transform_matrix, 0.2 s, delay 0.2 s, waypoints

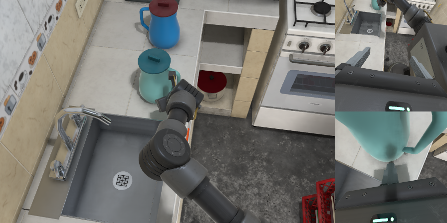R 439 -796 433, 32 -49 -81, -83 -56 1, 0. L 323 62 738, -7 -81 -58, -99 13 -7, 110. Camera 299 -89 1482, 10 -53 -84, -99 -16 -2
right matrix: 0.456 -0.829 0.324 0.439 -0.670 -0.560 -0.488 -0.796 0.586 0.006 -0.811 0.433; gripper: 0.000
left matrix: -0.132 -0.989 -0.069 0.323 -0.570 0.133 -0.811 0.062 0.811 -0.068 -0.582 0.738; gripper: 0.110

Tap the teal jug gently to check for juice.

right matrix: 0.456 -0.829 0.323 0.439 -0.670 -0.559 -0.488 -0.798 0.585 0.006 -0.811 0.432
left matrix: -0.133 -0.989 -0.069 0.323 -0.571 0.133 -0.810 0.061 0.810 -0.068 -0.582 0.737
